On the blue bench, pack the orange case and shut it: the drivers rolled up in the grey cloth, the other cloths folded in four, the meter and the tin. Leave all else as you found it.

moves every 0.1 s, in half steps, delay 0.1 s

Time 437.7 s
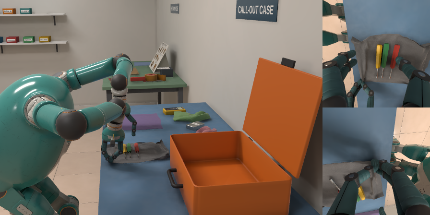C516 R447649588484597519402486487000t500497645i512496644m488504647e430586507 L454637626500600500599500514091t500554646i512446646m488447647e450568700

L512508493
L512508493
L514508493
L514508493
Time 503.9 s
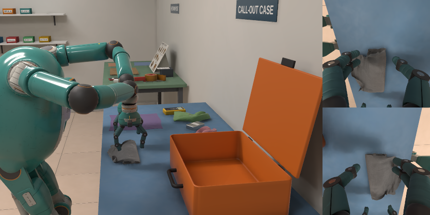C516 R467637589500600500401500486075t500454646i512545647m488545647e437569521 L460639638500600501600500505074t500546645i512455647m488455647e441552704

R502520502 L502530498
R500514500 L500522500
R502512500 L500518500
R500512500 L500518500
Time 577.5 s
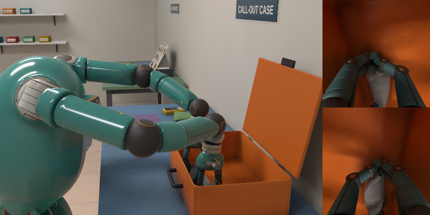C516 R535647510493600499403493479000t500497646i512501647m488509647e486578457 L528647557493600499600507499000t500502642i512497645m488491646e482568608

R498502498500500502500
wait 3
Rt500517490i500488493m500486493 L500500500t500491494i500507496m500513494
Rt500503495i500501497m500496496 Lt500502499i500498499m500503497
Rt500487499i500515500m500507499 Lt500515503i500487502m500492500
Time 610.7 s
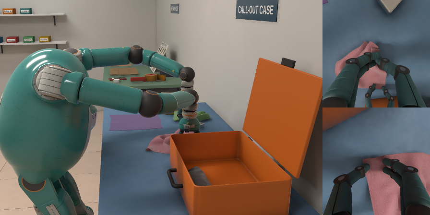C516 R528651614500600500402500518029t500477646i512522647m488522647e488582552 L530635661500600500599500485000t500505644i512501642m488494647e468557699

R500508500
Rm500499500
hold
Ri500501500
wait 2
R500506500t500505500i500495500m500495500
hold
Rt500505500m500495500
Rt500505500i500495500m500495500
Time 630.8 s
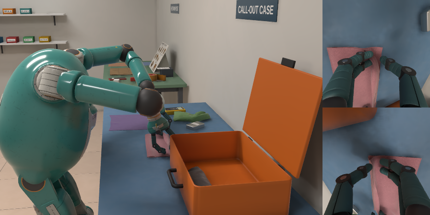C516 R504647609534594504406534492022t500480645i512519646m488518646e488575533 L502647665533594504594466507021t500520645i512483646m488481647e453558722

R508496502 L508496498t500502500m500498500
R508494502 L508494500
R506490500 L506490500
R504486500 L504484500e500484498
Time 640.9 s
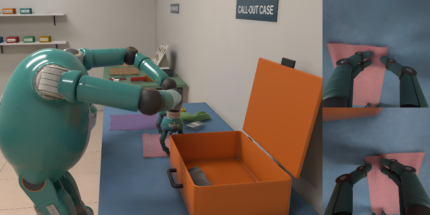C516 R509649610495600499400495492019t500481645i512518647m488517647e488577540 L505649665495600499600505507020t500519645i512482646m488482646e460561713

R500500500
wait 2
R500502500 L500502500
R500504500 L500504500
R500506500 L500506500
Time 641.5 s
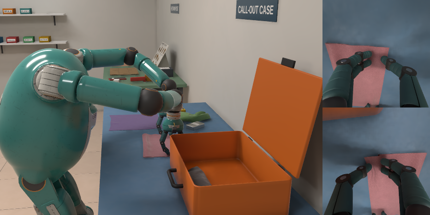C516 R509650610495600500400495492019t500481645i512518647m488517647e488577540 L505650665495600499600505507020t500519645i512482646m488482646e460561713

R500506500 L500506500
R500506500 L498506500
hold
Rt500499501
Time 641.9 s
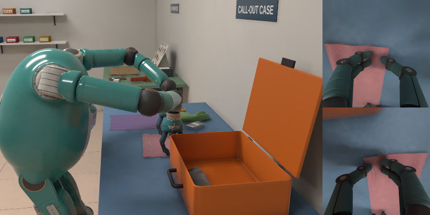C516 R509651610495600500400495492019t500482645i512518647m488518647e488577540 L506650664495600499600505507019t500518645i512482646m488482646e460561713

Rm500501500 Lt500501500
hold
Rt500498501 Lt500501501i500499501
Lt500501501
Ri500501500
Lt500502501
Rt500497501
Rt500502501i500496500m500496500 Lt500497500i500504500m500504500
Rt500504500m500495500 Lt500496500i500505500
R500504500i500495500 Lt500495500i500505500m500504500
Rt500505500i500495500m500495500 Lt500496500i500505500m500505500
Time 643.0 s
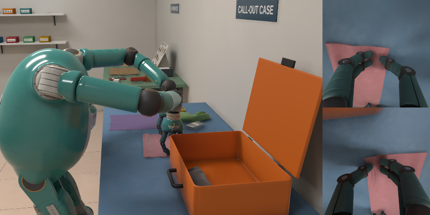C516 R509651610495600500400495492014t500484645i512515647m488515647e488577540 L505650664495600499600505507014t500516645i512485647m488485646e460561713

Rt500504500i500495500m500495500 Lt500496500i500505500
Rt500504500i500495500m500495500 L500504502t500496500i500505500m500505500
Rt500505500i500495500m500495500 Lt500495500i500506500m500505500
Ri500495500m500495500 Lt500495500i500506500m500505500
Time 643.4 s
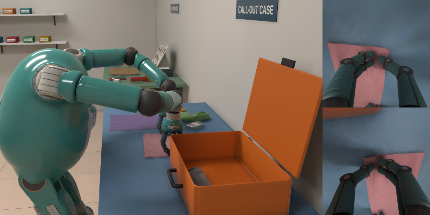C516 R509651610495600500400495492006t500488646i512511647m488511647e488577540 L505650664495600499600505507006t500512645i512488647m488489647e460561713

Rt500506500i500495500m500495500 Lt500495500i500506500m500505500
R500506498t500502499i500494499m500494499 L502506500t500494500i500501500m500505500
Ri500494500m500498499 Lt500493499i500501499m500505500
Ri500494500 Lt500492499m500505500
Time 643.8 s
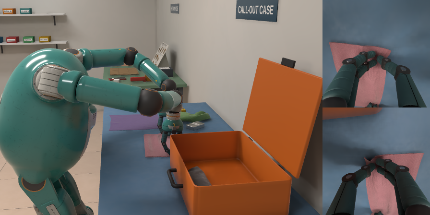C516 R509651610495600500400495492001t500489647i512506647m488509647e488577540 L505650664495600499600505507000t500509647i512490648m488495647e460561713

R502504498i500495500 Lt500493497i500506498m500503499
Rt500510496i500495497m500493497 Lt500486492i500513495m500509495
Rt500517492i500490494m500487495 L498506502t500479488i500520492m500514492
Rt500523488i500486491m500483492 L498504502t500478487i500519492m500515492
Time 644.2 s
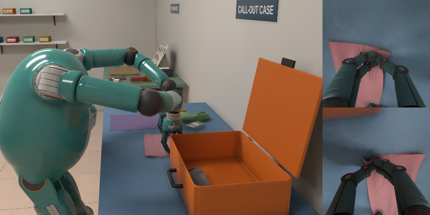C516 R509651610495600500400495492000t500491645i512502646m488505646e488577540 L506650664495600499600505507000t500503644i512495645m488499646e460561713

R500502500t500518490i500488493m500487494 Lt500483490
R500504500 L500504500
Li500512494m500513493
hold
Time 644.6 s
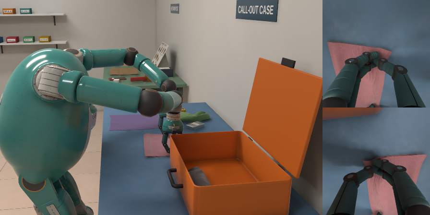C516 R509651610495600500400495492000t500498643i512499644m488502644e488578540 L505651664495600499600505507000t500500643i512498645m488500645e460561713

R500504500
R500506500
hold
hold
hold
hold
L500506500
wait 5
R500504500
hold
hold
L500504500
hold
hold
hold
hold
L500506500
hold
hold
R498498500 L500500500
R498492500 L498494500
R498488500498502500500 L498490500
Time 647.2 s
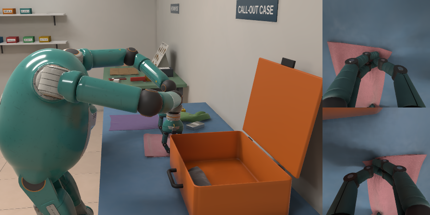C516 R509651610495600500400495492000t500498643i512499644m488502644e488578540 L505651664495600499600505507000t500500643i512498645m488500645e460561713

R498484502t500514492 L498486500
R496486502 L498486500500498502500
R496486500500500502500 L498488500
R492484498 L492486500t500491495i500507497m500507496
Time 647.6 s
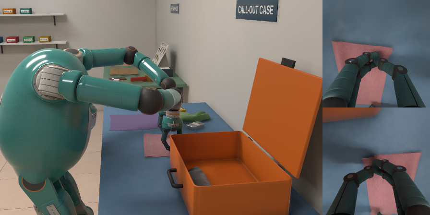C516 R509648610495600499400495493000t500498643i512499644m488502644e489576540 L505648664495600499600505508000t500500643i512498645m488500645e460560714

R488480497 L486482499
R484480499 L484478499t500490495m500508496
R484480499t500509496i500493497m500493497 L484478499t500490494i500508496
R484480497t500502498i500498499m500498499 L486480497t500494497i500504498m500505498
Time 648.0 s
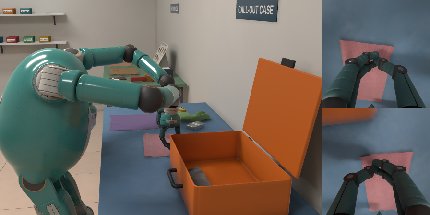C516 R506644609495600499400495493000t500498643i512499644m488502644e489574539 L502644664494600499600506508000t500501644i512498645m488499645e458557716

R484480497t500496501i500503501m500503501 L486480497t500499499i500501500m500501500
R484480499i500503501m500502501 L484480497t500503501i500497501m500498501
R486480499 L484482497t500503500i500497501
R492488500 L492488500500500500500
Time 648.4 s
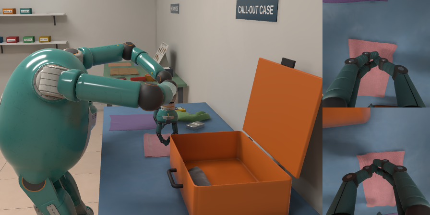C516 R503639609495600499400495493000t500495643i512501645m488504645e489571537 L499639664494600499600506508000t500503644i512497646m488498646e457554717

Ri500502501 Li500499500
Rt500498500i500503501 Lt500501500
Lm500498500
R500500500500502500500 L500502500500498500500t500501500
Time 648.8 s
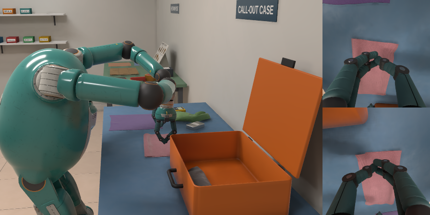C516 R502638609494600499400494493000t500495643i512501645m488504646e489571536 L498637664494600499600506508000t500504644i512496645m488498646e456553718

R504502500500514498500t500493501i500508502m500505501 L502502498500486498500t500507501i500493501m500492501
R508502502500528498500t500485502i500517502m500514501 L506502498500472498500t500518502i500484502m500482502
R508504502500534498500t500481502i500522501m500520501 L508502498502466498500t500524502i500479502m500478502
R508504502500534498500t500485501 L508504498502466498500i500483501m500481501
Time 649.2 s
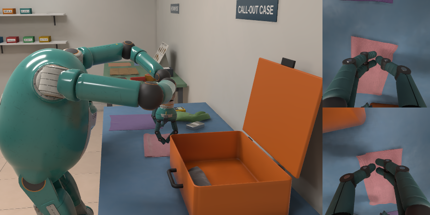C516 R503638609495600499400495504004t500488644i512509647m488508646e489571536 L499638663495600499598505519002t500510644i512490646m488491646e456554718

R508504502500534496500 L506504500500466498500i500490500m500489500
R508502502500534496500t500497500i500504500 L506502500500466498500t500503500m500496500
R508502502498532498500 L508502500502466498500i500499500
R508502502498532498500 L508502498502466498500t500499500
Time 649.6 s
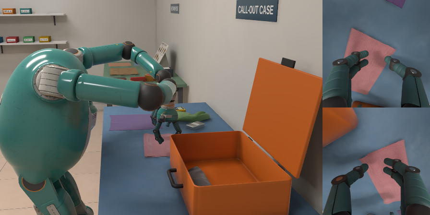C516 R504638610497600500404497529035t500473645i512526647m488524647e489572537 L500638663497600499590503544037t500528645i512474647m488474647e456554718

R508504504500534498500t500501500i500499500 L506502498500466498500e504494496
R508504504500534498500 L506502498500466498500
R508502502500534496500 L506502498502466498500t500499500i500501499m500501499
R508500502500534496500 L508502498502466498500t500499500
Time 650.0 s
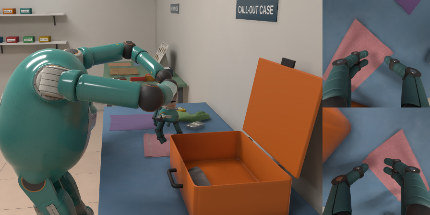C516 R506639610499600500415499553035t500473645i512525647m488525647e489573538 L502639663499600499576501566036t500527646i512474647m488474647e457553717

R508506502500534498500 L506506498500466498500
R508510502500534500500 L506510498500468500500
R508510502500534500500 L506512500500468500500
R508510500500534500500 L506510500500466500500
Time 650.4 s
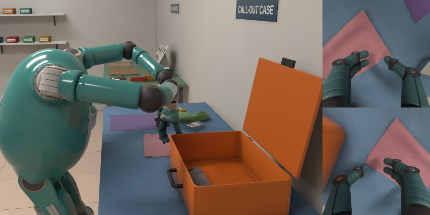C516 R508640611500600500432500573034t500474645i512525647m488525647e489574538 L503640663500600500556500583034t500527645i512475646m488475646e458554716

R506508500500534500500 L506510500500466500500
R506508502500532500500 L508510498500466500500
R508510502500532500500 L508510498500466500500
R508510502500534498500 L506508498500466500500
